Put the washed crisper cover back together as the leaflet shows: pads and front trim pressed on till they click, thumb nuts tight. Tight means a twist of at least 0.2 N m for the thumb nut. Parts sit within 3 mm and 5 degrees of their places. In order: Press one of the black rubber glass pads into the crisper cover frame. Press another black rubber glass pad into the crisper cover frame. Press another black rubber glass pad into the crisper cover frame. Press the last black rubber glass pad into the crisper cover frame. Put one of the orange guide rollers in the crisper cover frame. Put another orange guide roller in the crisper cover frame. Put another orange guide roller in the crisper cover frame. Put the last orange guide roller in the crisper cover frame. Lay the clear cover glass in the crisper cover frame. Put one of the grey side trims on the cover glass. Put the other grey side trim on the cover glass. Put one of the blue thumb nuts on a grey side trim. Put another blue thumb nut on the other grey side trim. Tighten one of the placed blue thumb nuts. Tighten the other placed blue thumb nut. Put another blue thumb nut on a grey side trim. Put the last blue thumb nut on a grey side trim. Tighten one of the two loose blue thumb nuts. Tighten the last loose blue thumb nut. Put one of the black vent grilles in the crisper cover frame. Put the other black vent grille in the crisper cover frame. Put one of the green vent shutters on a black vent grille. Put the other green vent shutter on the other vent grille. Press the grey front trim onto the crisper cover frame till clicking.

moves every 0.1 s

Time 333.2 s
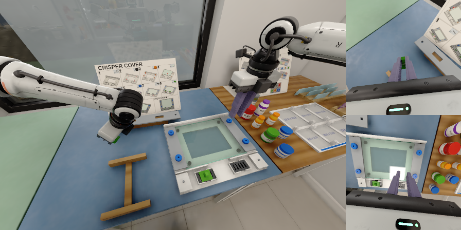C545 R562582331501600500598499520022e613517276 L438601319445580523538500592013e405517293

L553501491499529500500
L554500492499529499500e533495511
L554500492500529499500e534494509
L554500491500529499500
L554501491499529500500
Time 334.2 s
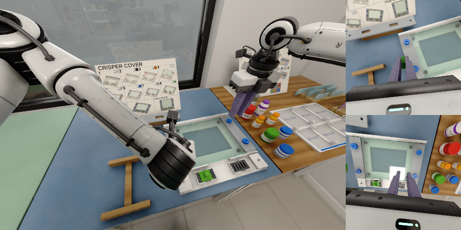C545 R562582331501600500598499520022e613517276 L498601309497581559600500505013e439515300

L554500491500530500500e517497499
L554500491500530500500e515496498
L554500492500530499500
L554500492499530499500
L554500491499529499500
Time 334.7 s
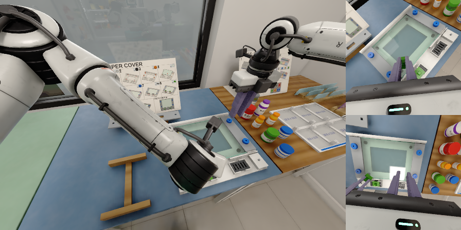C545 R562582331501600500598499520022e613517276 L528601304529581551587501450013e448514300

L554499491500529499500
L554499492500530499500
L554500492499530499500
L553500492499530500500
L552503492500529500500
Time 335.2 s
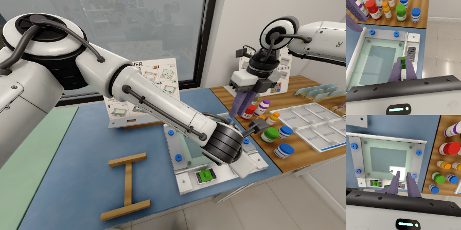C545 R562582331501600500598499520022e613517276 L558602298551582527546501411013e456516299

L545515494500524499500
L534528496499518498500
L518530499500510499500
L505524500500503499500
L500513501
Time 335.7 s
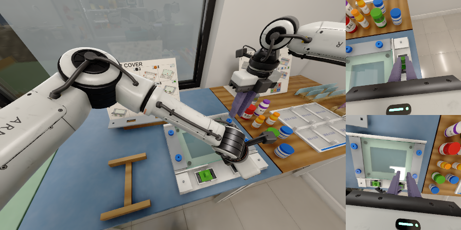C545 R562582331501600500598499520022e613517276 L570614296557581515525500403013e465526299

L499505502
hold
hold
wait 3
L500500501
hold
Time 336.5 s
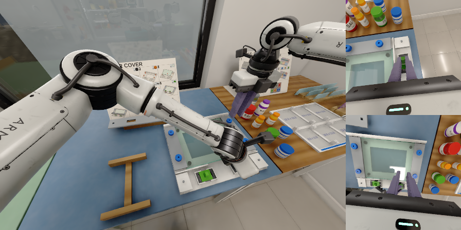C545 R562582331501600500598499520022e613517276 L570615297557581515525500403013e465527299

hold
hold
L499500500497501500500
L499500499493501499500
L500500499491500498500
L500501501492500497500e493505503
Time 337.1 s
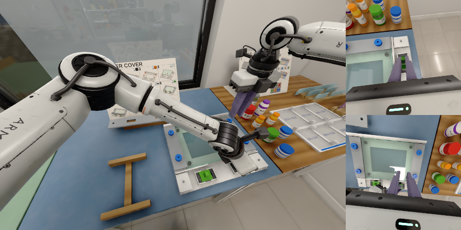C545 R562582331501600500598499520022e613517276 L570615297558581508524491403013e463529300

L500502500
L500504500
L500503502
L499501503
L499501502503500501500
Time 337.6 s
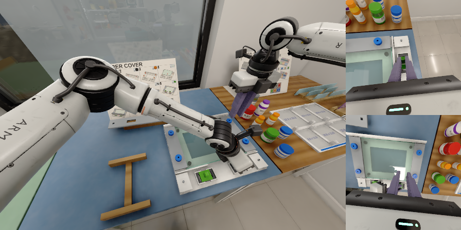C545 R562582331501600500598499520022e613517276 L570616297560580504524487404013e462530300

L499502500507500502500
L500503500509500503500
L500503499508500502500e508498497
L500502500505500501500
hold
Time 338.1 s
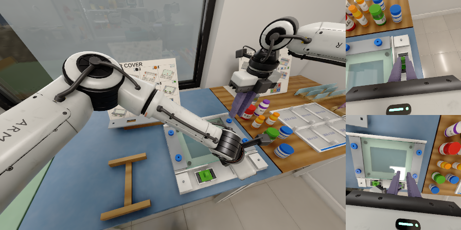C545 R562582331501600500598499520022e613517276 L570617297557581515524500403013e466528299

hold
L500501500500500500514
L500501500500500500509
hold
hold
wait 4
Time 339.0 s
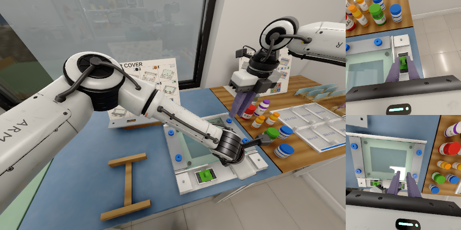C545 R562582331501600500598499520022e613517276 L570617297557581515524500403022e466528299

hold
R508500497 L499488500
R516500494 L497476502500497501500
R524500491 L487471508499489503500
R528500489 L476472513497480505540
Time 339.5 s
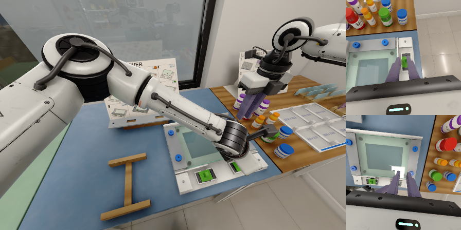C545 R570582328501600500598500520022e618518272 L566607299553583520535500406022e464522298

R524500491 L467482519496472507540
R516500494 L462494521495468508540
R508500497 L460500523494466507540
L460500524494466507532
L460500523493466506500
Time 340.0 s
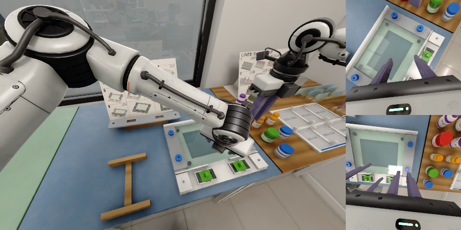C545 R576582326500600500598500520022e622520267 L545604311524591535583500444073e461514297

L460499522492466505500e494495500
L460499523491466504500e491496501
L460499523491467503500
L459500522491467502500
L459500523491466501500
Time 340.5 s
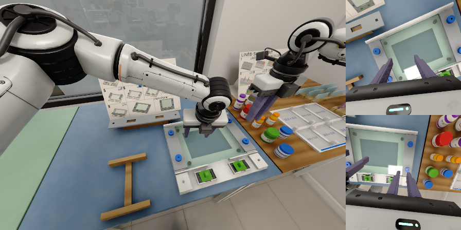C545 R576582326501600500598499520022e622520267 L523603324499597525600500506073e454514299

L460500523491466499500e480503504
L460500522491467498500
L460499522492467497500
L460499523492467496500
L460499523493467495500
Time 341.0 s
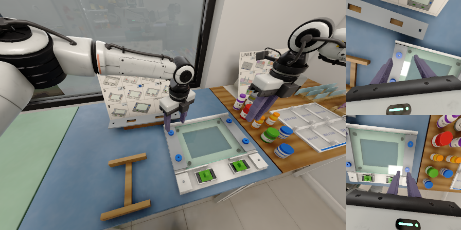C545 R576582326501600500598500520022e622520267 L500603336495600506576500565073e440517301

L461500522494466494500e469504499
L461499522495466493500e467503497
L460498523496467492500e466504496
L460499523497467492500e465505494
L461500523498467492500e466505492
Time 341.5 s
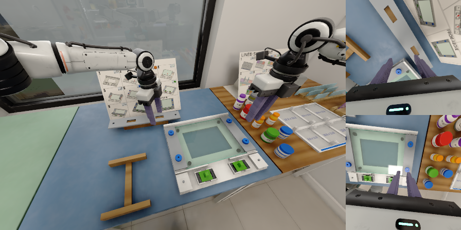C545 R576582326500600500598500520022e622520267 L479603349510600498521500598073e421520299

R501500500 L463500521499469492500e467504490
L467499518500473492500e470504490
L476499514500480494500e479503492
L485500509500487497500
L493500504500494499500
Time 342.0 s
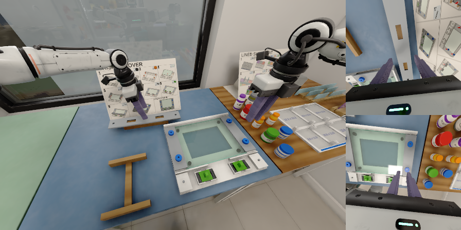C545 R577582326501600500598499520022e622520267 L465603357520598504481500598073e408522295

L498500501501498500500
hold
hold
L500509500
L500519500499501500500
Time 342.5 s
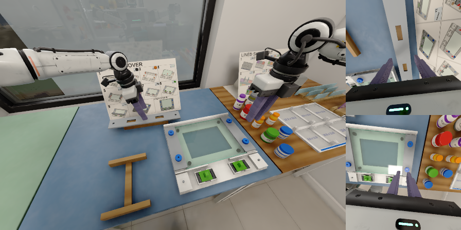C545 R577582326501600500598499520022e622520267 L465604357520598505480499598073e407523295

L500523500
L500520500
L500516499
L500513499
L500507500
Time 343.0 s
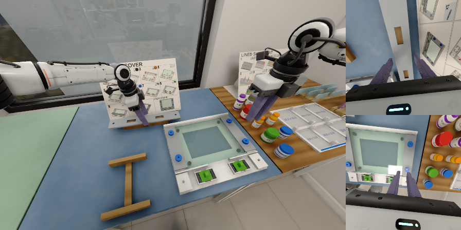C545 R577582326501600500598499520022e622520267 L465615356520598503481501598073e407528296

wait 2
L500500500500500500460
L500500500500500500460
L500500500500500500460
hold
L500500500500500500460
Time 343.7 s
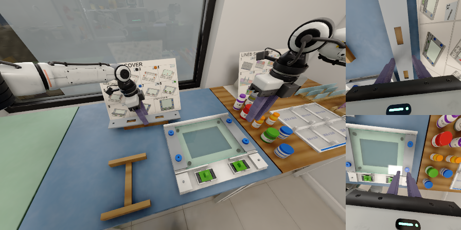C545 R577582326501600500598499520022e622520267 L465615356520598503481500598057e408528296

L500500500500500500490
L500500500500500500490
L500500500500500500490
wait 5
L502488499e500490498
L506476496
L518472487
L531476477500499500500
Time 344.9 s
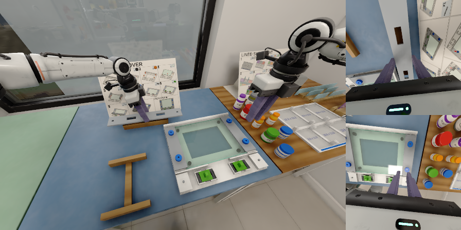C545 R577582326501600500598499520022e622520267 L467608355520598504481500598057e408523295

L539486470e509483500
L543495468e515486503
L543500467e517489504
L543500467500499499500
L544499467
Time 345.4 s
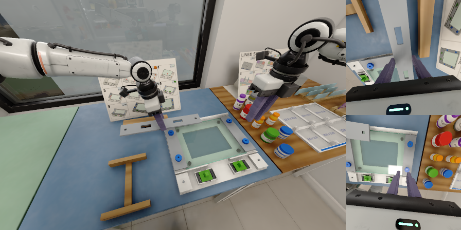C545 R577582326501600500598499520022e622520267 L491603336520598505479500598057e416516297

L544499467
L544499467499500500500e533491505
L543499468e535489503
L543500467500499500500
L543500467
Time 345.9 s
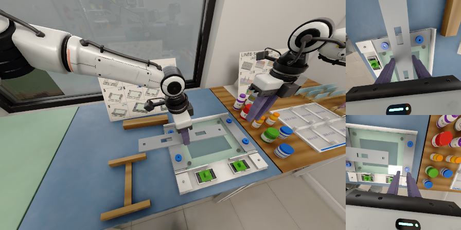C545 R577582326501600500598499520022e622520267 L513603320520598504478500598057e434511299

L543499468
L544499468e540496497
L544499467500499499500e542495494
L543501467e542498492
L541507469e541503491
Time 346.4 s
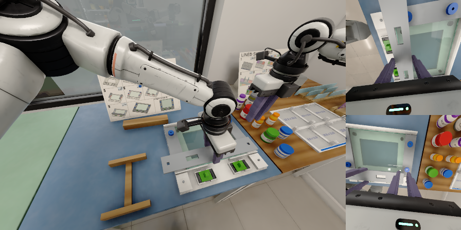C545 R577582326501600500598499520022e622520267 L539604300520598505476500597057e457509296

L537513472
L524517482e524515497
L510518492e510520503
L502512498e501513504
Le500505502
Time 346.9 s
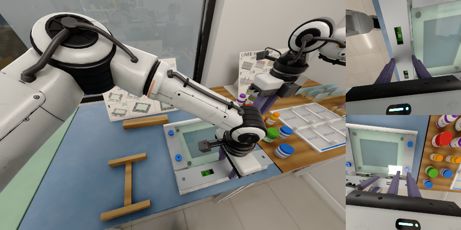C545 R577582326501600500598499520022e622520267 L551612291520598505477500597057e468516295

L500500500500499500500
hold
hold
L500502501
L500506502
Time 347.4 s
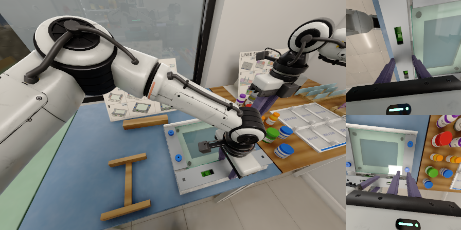C545 R577582326501600500598499520022e622520267 L551612292520598505476500597057e468517295

L500509501
L500509500e500511503
L500509500e499514504
L500509500e499512503
L500508500
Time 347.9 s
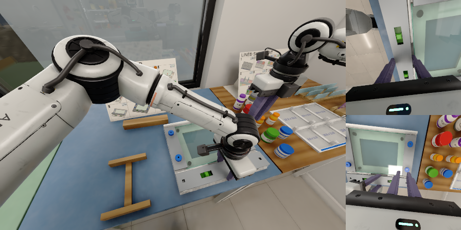C545 R577582326501600500598499520022e622520267 L551617292520598505476500597057e468522297

L500507500
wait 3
L499503501
L500501501500500500514
L500501501500500500506
hold
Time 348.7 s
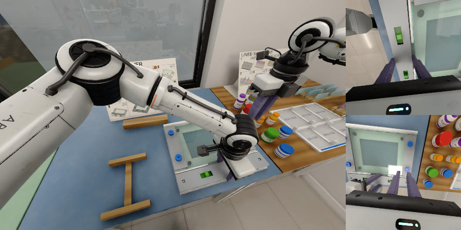C545 R577582326501600500598499520022e622520267 L551618292520598505476500597057e468523297

hold
L500500500
hold
hold
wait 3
L499488500
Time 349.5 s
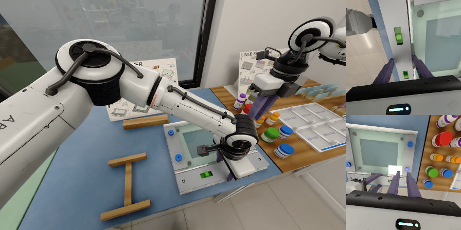C545 R577582326501600500598499520022e622520267 L551618292520598505476500597063e468523297

L497476500
L486469500500500501500
L473467500e474475502
L460475501499500502500e465477503
L452486501499500503500e459484504
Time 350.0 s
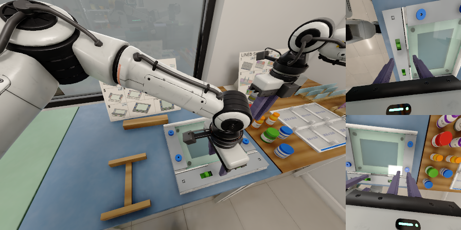C545 R577582326501600500598500520022e622520267 L537603293518598505476500597063e456513298

L449491501499500503500e458488502
L448493501499500503500e456490500
L447494501499500504500e456491497
L447494501499500504500e454494495
L448493501498500504500e454495492
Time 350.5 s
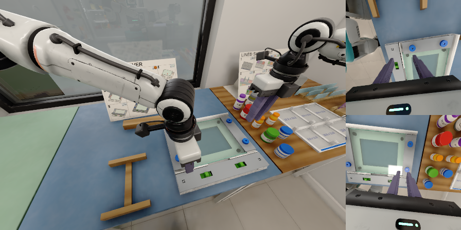C545 R577582326500600500598500520022e622520267 L509598293514599504476500597063e431507297

L447494501498500504500e454495488
L447494502499500504500e454496485
L448493501499500504500e454499483
L448493501e455502479
L447494501499500504500e454504476
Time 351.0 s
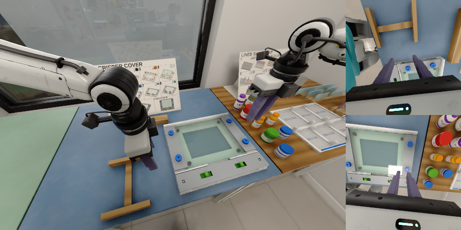C545 R577582326500600500598500520022e622520267 L480594294509600502476500597063e405506288

L447494501499500504500e457504472
L448493501499500504500
L447493501499500504500
L447494502499500504500
L448494502499500504500
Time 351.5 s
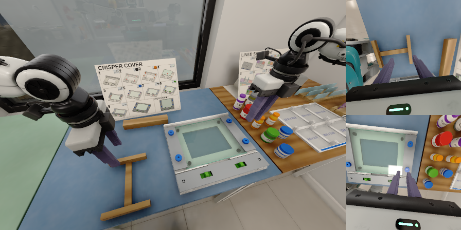C545 R577582326500600500598500520022e622520267 L452590295504600501476500597063e381512270

L451494501e474513465
L462495501499500503500
L474497500
L486499501
hold
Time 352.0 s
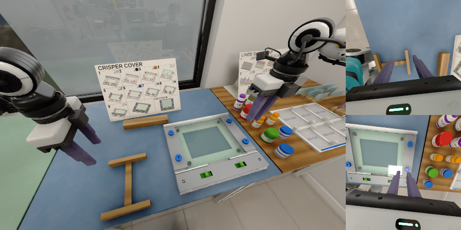C545 R577582326501600500598499520022e622520267 L437588295501600500476500597063e371518257

hold
hold
L500500500
hold
hold
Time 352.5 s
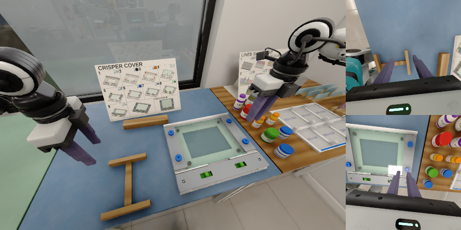C545 R577582326501600500598499520022e622520267 L437588295500600500476500597063e372518257

hold
hold
hold
hold
